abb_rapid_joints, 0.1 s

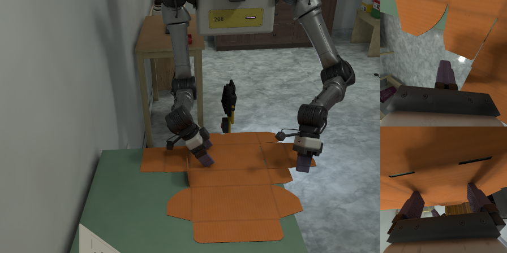R joints 8 -4 4 96 28 -103 94, 448 -137 22, 1 54 -84, -100 2 0, 94. L joints 27 27 -43 89 29 -64 131, 568 167 33, 46 -20 -86, -89 -8 -46, 0. Torso joints 410. Base. Camera 1487 -194 783, -85 0 -53, 2 100 -4
T_ROB_R: MoveAbsJ [7.7,-4.3,3.9,96.0,28.4,-103.2,94.4], vmax, fine, tool0;
T_ROB_R: g_MoveTo 93.7;
T_ROB_L: MoveAbsJ [26.8,26.7,-43.2,89.4,28.9,-63.6,131.2], vmax, fine, tool0;
T_ROB_L: g_MoveTo 0.0;
Set_torso [410.2];
Set_base [0.0,0.0,0.0];

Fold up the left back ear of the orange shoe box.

T_ROB_R: MoveAbsJ [7.0,-4.2,3.8,95.4,28.0,-101.9,93.7], vmax, fine, tool0;
T_ROB_R: g_MoveTo 94.0;
T_ROB_L: MoveAbsJ [26.6,26.8,-43.2,89.5,28.8,-63.3,131.2], vmax, fine, tool0;
T_ROB_L: g_MoveTo 0.1;
Set_torso [408.7];
Set_base [0.1,0.1,0.0];
